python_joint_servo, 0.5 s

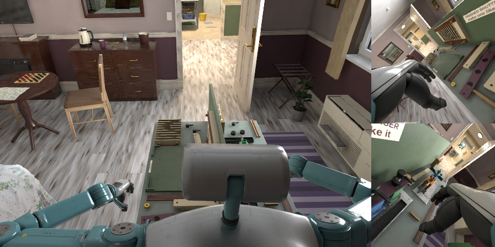R joints 65 68 -73 115 45 -63 54, 485 -320 211, 1 -4 -100, 100 0 1, 64, tips 15 7 125, 21 86 126, 5 86 126. L joints 67 90 -82 133 40 -37 51, 412 326 238, 20 -5 -98, -95 25 -20, 60, tips 15 -9 125, 21 -84 125, 4 -85 125. Torso joints 420. Base. Camera -309 103 1050, 84 -3 -54, -5 -100 -2
right.servo_j([1.136, 1.184, -1.274, 2.014, 0.793, -1.104, 0.944])
right.gripper.move(0.064)
right.move_thumb(0.015, 0.007, 0.125)
right.move_index(0.021, 0.086, 0.126)
right.move_middle(0.005, 0.086, 0.126)
left.servo_j([1.162, 1.579, -1.435, 2.316, 0.699, -0.650, 0.889])
left.gripper.move(0.060)
left.move_thumb(0.015, -0.009, 0.125)
left.move_index(0.021, -0.084, 0.125)
left.move_middle(0.004, -0.085, 0.125)
torso.move(0.420)
base.move(0.000, 0.000, 0.000)

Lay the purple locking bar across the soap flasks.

right.servo_j([1.136, 1.186, -1.274, 2.014, 0.794, -1.102, 0.943])
right.move_thumb(0.016, 0.007, 0.125)
left.servo_j([1.162, 1.579, -1.435, 2.320, 0.694, -0.652, 0.893])
base.move(0.018, 0.032, -0.056)
